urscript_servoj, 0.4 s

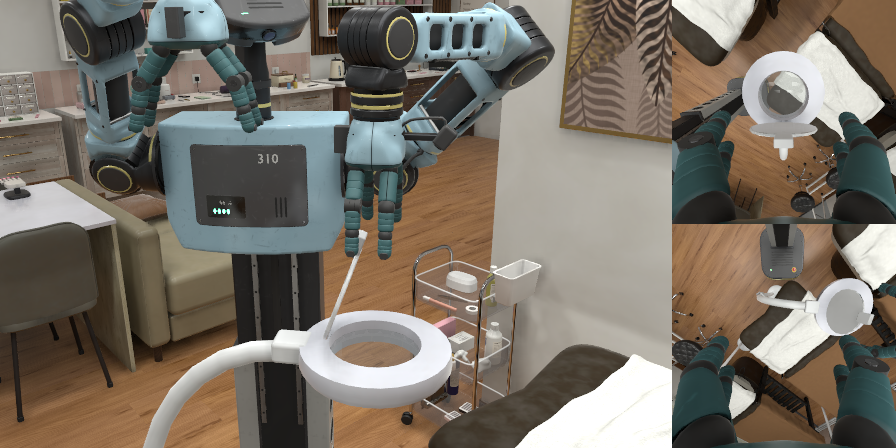R joints 154 -7 -128 48 -17 108 135, 412 15 1496, 0 0 -100, 0 100 0, 112, tips 19 -66 131, 19 66 131, -19 66 131, -19 -66 131. L joints -20 137 45 105 -45 91 36, 407 223 1362, 0 -1 -100, 100 -10 1, 112, tips 19 65 131, 19 -64 132, -19 -66 131, -19 66 131. Torso joints 874. Camera 1124 244 1616, -94 -9 -33, -9 100 -2
servoj([2.6829, -0.1305, -2.2376, 0.8453, -0.2952, 1.8918, 2.3547]) # right
rq_move(0) # right
set_thumb([0.019, -0.066, 0.131]) # right
set_index([0.019, 0.066, 0.131]) # right
set_middle([-0.019, 0.066, 0.131]) # right
set_ring([-0.019, -0.066, 0.131]) # right
servoj([-0.3572, 2.3829, 0.7824, 1.8240, -0.7810, 1.5916, 0.6342]) # left
rq_move(0) # left
set_thumb([0.019, 0.065, 0.131]) # left
set_index([0.019, -0.064, 0.132]) # left
set_middle([-0.019, -0.066, 0.131]) # left
set_ring([-0.019, 0.066, 0.131]) # left
set_torso([0.874])

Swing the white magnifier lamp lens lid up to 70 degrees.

servoj([-0.3213, 2.4634, 0.8261, 1.6304, -0.7019, 1.7460, 0.5704]) # left
set_thumb([0.019, 0.066, 0.132]) # left
set_index([0.019, -0.065, 0.131]) # left
set_middle([-0.019, -0.067, 0.131]) # left
